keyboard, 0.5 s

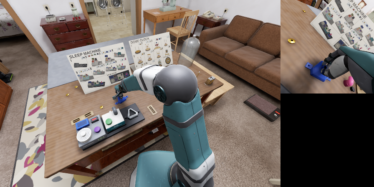R -146 614 495, 0 100 0, -55 0 83, 9, tips 15 33 124, 24 57 125, 6 57 125. Base. Head 7 50. Camera 653, 0 76 65, 100 0 0

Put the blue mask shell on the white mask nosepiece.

> d14 r22 w6 e1 x9
